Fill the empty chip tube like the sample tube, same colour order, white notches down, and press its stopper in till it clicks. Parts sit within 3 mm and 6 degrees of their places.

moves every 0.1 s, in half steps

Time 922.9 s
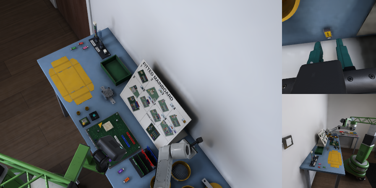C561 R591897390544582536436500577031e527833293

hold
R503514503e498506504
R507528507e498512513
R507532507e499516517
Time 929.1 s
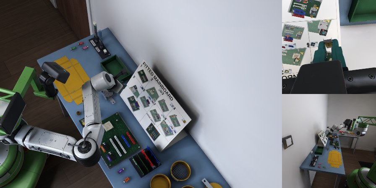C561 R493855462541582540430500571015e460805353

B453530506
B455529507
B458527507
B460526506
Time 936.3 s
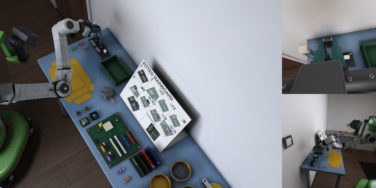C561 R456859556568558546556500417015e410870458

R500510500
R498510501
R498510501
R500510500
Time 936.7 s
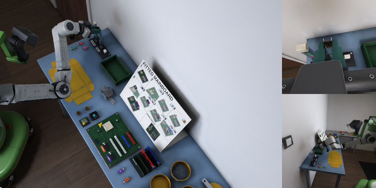C561 R456861556568557546556500417015e409871457

R502506499
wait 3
R499498498500500500510
R500498500500500500506
R500500500
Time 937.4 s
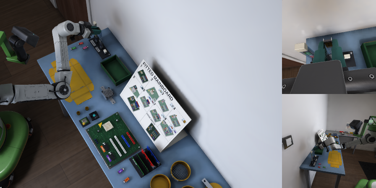C561 R456862556568557546556500417015e409872457

hold
hold
hold
R492498496498502504510
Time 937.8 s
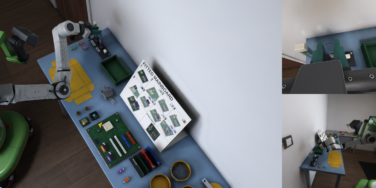C561 R456862556568558546556500417021e409872457

R479494491494504512500
R466498490489504520500
R455508492485506528500
R452518498483508532500
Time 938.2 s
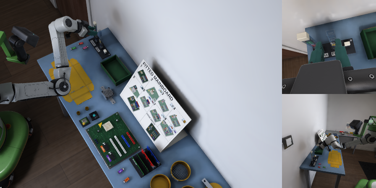C561 R448863554559571538552502415030e409870461

R448528503483508534500
R450536509483508534500
R452542512483506534500e486482539
R454548515482506533500e485484538
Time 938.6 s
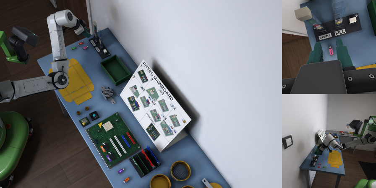C561 R438871556541588525547503412031e406866470

R456552517482508533500
R456556521483508534500
R461556521484508533500
R464558518484508533500
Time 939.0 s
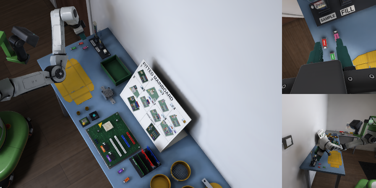C561 R429883560519598511541502409031e401864478

R467560519483508532500
R473558517485506530500
R482550513485504528500
R491538509489504520500
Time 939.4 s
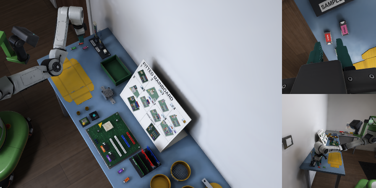C561 R424895563498600499537500407031e397860486

R496528505494504512500
R500518503499502506500
hold
R500502500500500500500
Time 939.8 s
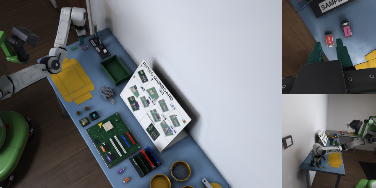C561 R424898564494600497535500406031e395858488

hold
hold
R503514500
R506530501
R507534500
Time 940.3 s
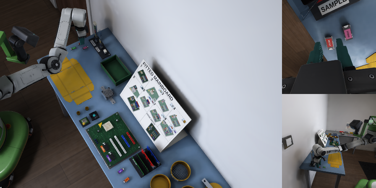C561 R425902564494600497535500406031e395858489

R506526501500502500480
R503516500
hold
R500502500
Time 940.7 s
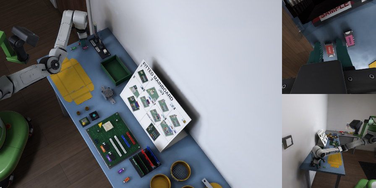C561 R426905564494600497535500406026e394859489

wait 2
R500498500
hold
R500498500500498500494
R500500500500500500504
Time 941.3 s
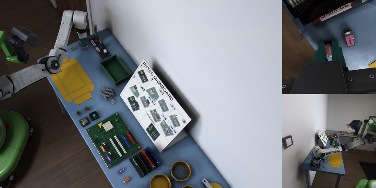C561 R426906564494600497535500406015e394859489

hold
hold
R500488500
R500474500502498499500
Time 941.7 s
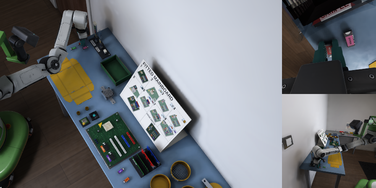C561 R426905564494600497535500406015e394859489

R502462499504498492500
R502458496508498484500
R499448491513498476500e517530466
R500440486514496471500
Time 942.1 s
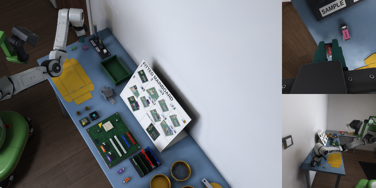C561 R426896563504600503536502407015e397862484

R499438481517496468500
R499440478517496468500
R504442478516496467500
R507446478516496467500
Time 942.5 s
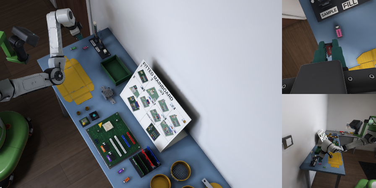C561 R426883559528595516540504408015e399869476

R511448480516496467500
R514450482516496467500
R518452484516496467500
R523454484517496468500e518510463
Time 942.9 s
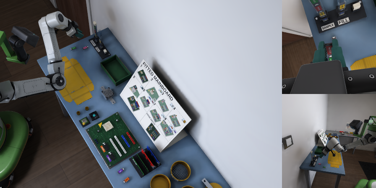C561 R429872555549583528544505410015e401873470

R528456488517494468500
R532458490517494466500
R535460495517496466500
R538462498518496467500
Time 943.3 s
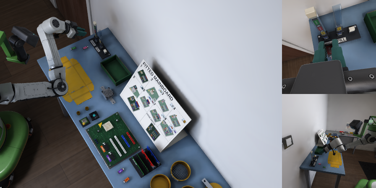C561 R436863553566564539548505412015e405875462

R542466500517496468500
R546468502516496467500
R548472505517496466500e511508463
R550476509517496466500e509508461
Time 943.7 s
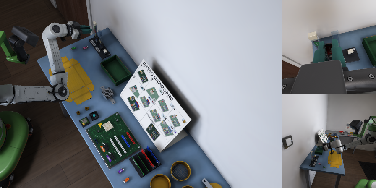C561 R445856554577542548552503414015e407877455

R549482510518496467500
R545486512517494468500
R537492511514496471500
R529498509513496476500
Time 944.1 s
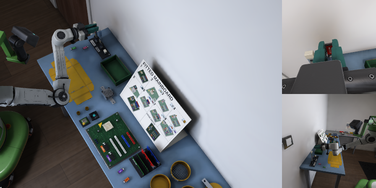C561 R455853556582517554555501416015e407879449

R519506506510496483500
R512508504506498488500
R505504504
hold
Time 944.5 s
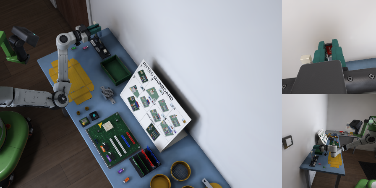C561 R458855557583507556556500417015e406881447

hold
hold
R500502500
R500506500
R498510501
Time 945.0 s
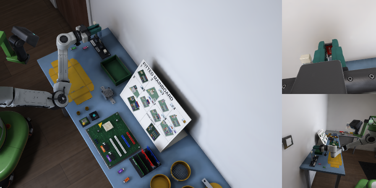C561 R458856557583507556556500417015e406881447

R498510501
R500510500
R499510498
R499510498
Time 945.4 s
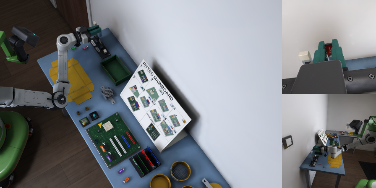C561 R457858557583507556556500417015e405883446

R500510500
hold
R500502500
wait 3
R500500500500500500510
R500500500500500500506
